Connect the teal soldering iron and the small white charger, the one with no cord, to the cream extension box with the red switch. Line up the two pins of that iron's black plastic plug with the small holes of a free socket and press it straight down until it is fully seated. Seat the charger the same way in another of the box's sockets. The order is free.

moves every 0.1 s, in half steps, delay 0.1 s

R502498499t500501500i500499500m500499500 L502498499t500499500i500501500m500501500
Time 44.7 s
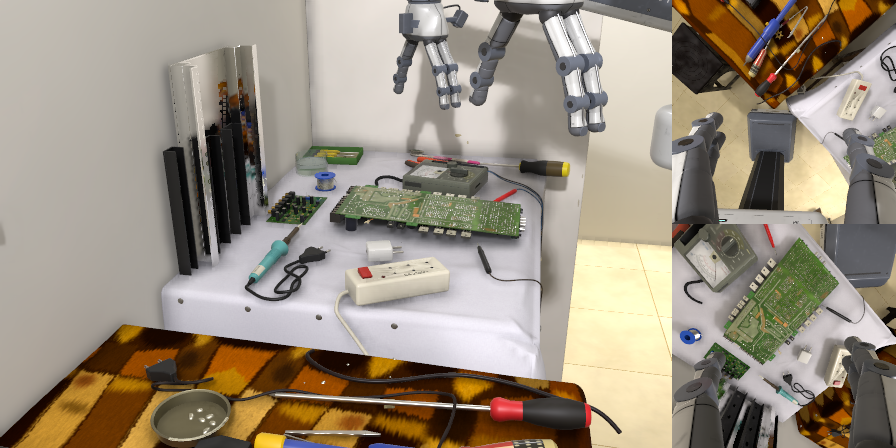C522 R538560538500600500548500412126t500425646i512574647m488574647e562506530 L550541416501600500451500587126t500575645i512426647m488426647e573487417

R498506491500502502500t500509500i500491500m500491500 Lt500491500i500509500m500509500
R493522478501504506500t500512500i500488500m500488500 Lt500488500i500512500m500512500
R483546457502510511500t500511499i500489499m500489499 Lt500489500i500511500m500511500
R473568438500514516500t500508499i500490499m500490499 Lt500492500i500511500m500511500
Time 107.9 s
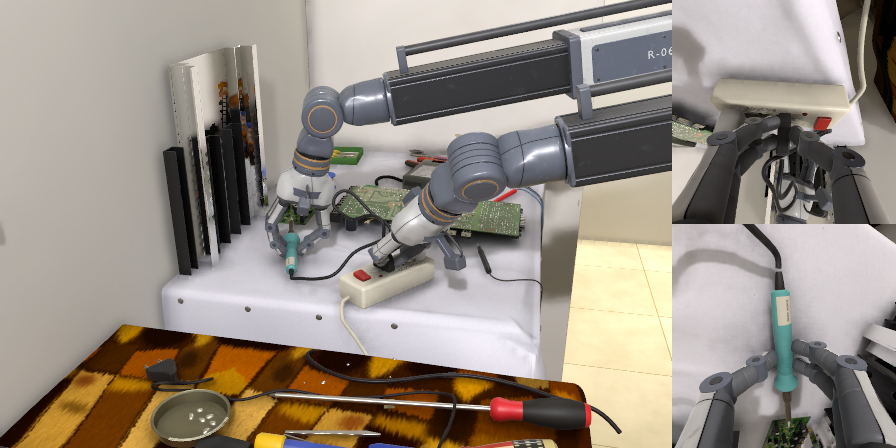C522 R480618509474596512403475495013t500485644i512515646m488516646e521555501 L520610476461573556420504440007t500512644i512488646m488488646e567559439

L501522504
L501524504
L499524506
hold
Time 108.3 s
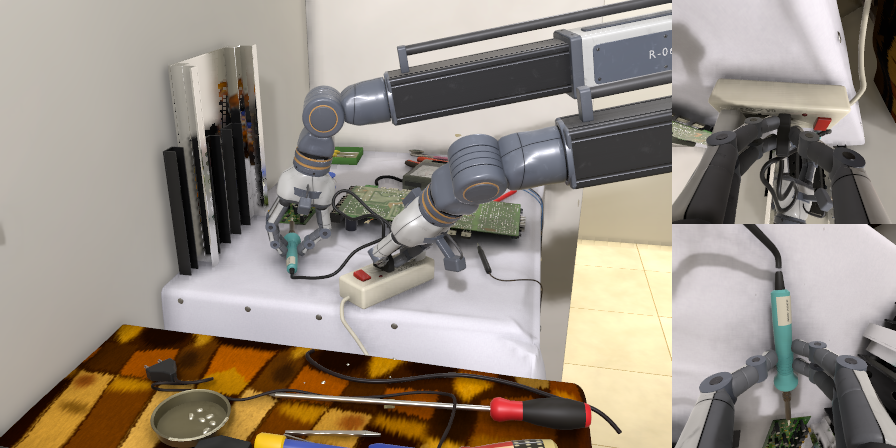C522 R480618509474596512403475495013t500485644i512515646m488516646e521555501 L520611477461573556420504440007t500512644i512488646m488488646e567560439

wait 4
L501516504
L501506502
L502502500
L502498500t500475486i500521490m500520490
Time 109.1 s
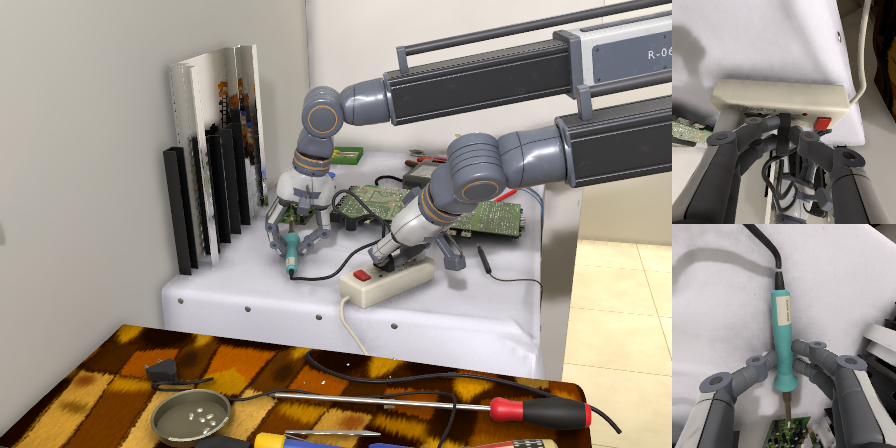C522 R480618509474596512403475495013t500485644i512515646m488516646e521555501 L520610476462573556420504440007t500512644i512488646m488488646e567559439

Lt500491496i500508497m500507497
L502498500t500501500i500499500m500499500
Lt500502500i500498500m500498500
Lt500502500i500497500m500497500
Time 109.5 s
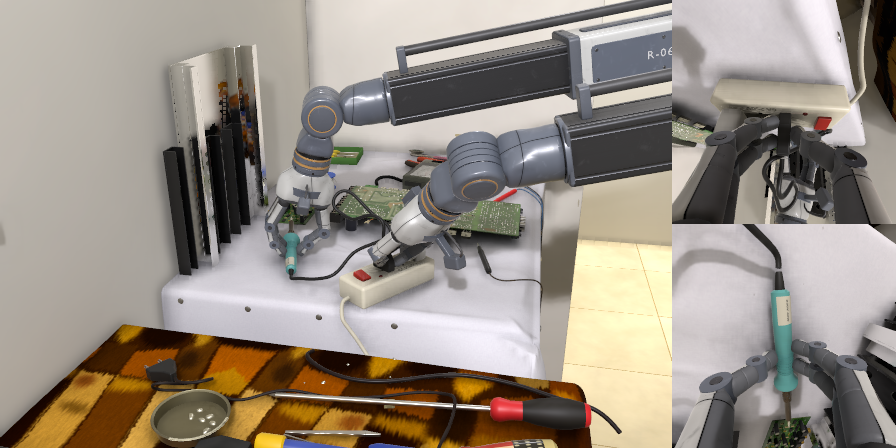C522 R480618509474596512403475495013t500485644i512515646m488516646e521555501 L520610476462574556420504440011t500515645i512486647m488487646e567559439

Lt500502500i500497500m500497500
Lt500502500
hold
Li500498500m500498500
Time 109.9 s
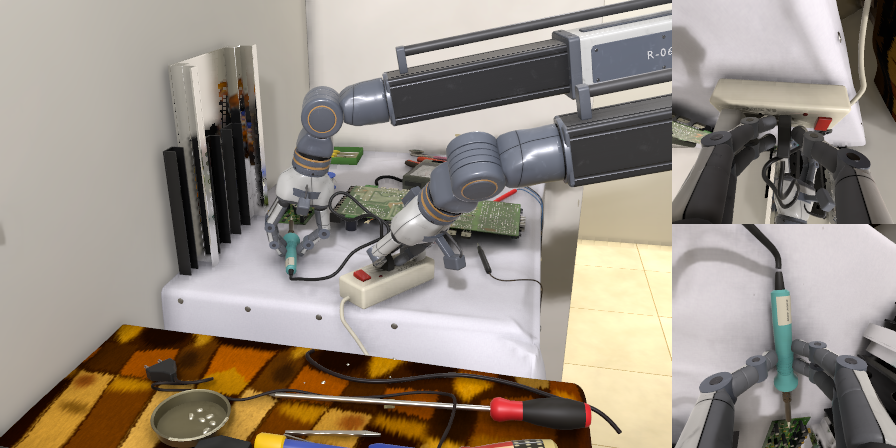C522 R480618509474596512403475495013t500485644i512515646m488516646e521555501 L520610477462574556420504440018t500517645i512483647m488483646e567559440

Lt500501500
Lt500502500
Lt500502501m500499500
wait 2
L500494498497500497500
L500492498495500495500
L500490500493500494500
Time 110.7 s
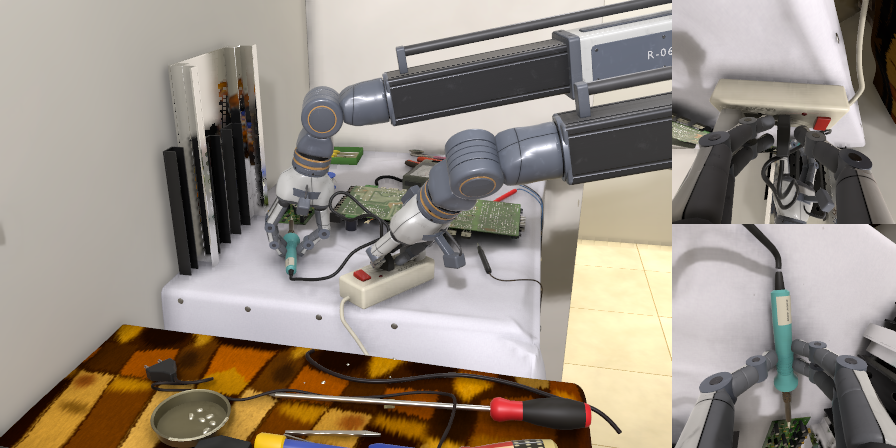C522 R480618509474596512403475495013t500485644i512515646m488516646e521555501 L519610476463575554420505440021t500520646i512482647m488482647e566558440

L502492500493500494500
L502494500495500497500
hold
hold
